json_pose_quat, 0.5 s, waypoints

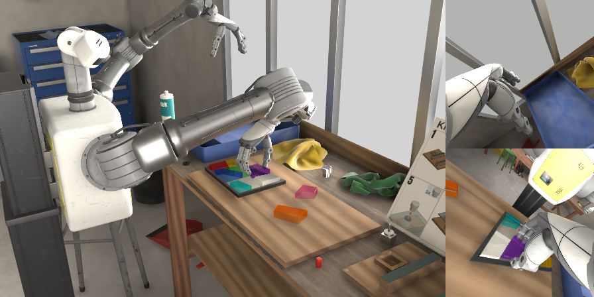R 537 -35 57, 2 1 -100, -100 1 -2, 44, tips 13 19 134, 25 81 135, 7 77 136, -11 47 60. L 663 381 332, 0 0 -100, -100 0 0, 104, tips 9 10 133, 25 -112 135, 6 -113 135, -11 -113 131. Camera -117 -1180 688, 39 83 -39, 90 -44 -4
{"right": {"position": [0.537, -0.035, 0.057], "rotation": [0.010, -0.704, 0.710, -0.004], "gripper": 0.044, "thumb": [0.013, 0.019, 0.134], "index": [0.025, 0.081, 0.135], "middle": [0.007, 0.077, 0.136], "ring": [-0.011, 0.047, 0.060]}, "left": {"position": [0.663, 0.381, 0.332], "rotation": [0.001, 0.707, -0.707, -0.001], "gripper": 0.104, "thumb": [0.009, 0.010, 0.133], "index": [0.025, -0.112, 0.135], "middle": [0.006, -0.113, 0.135], "ring": [-0.011, -0.113, 0.131]}}

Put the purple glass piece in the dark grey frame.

{"right": {"position": [0.538, -0.034, 0.045], "rotation": [0.009, -0.707, 0.707, 0.000], "gripper": 0.030, "thumb": [0.014, 0.040, 0.130], "index": [0.024, 0.070, 0.134], "middle": [0.006, 0.067, 0.132]}, "left": {"position": [0.663, 0.381, 0.331], "rotation": [0.000, 0.707, -0.707, -0.001]}}
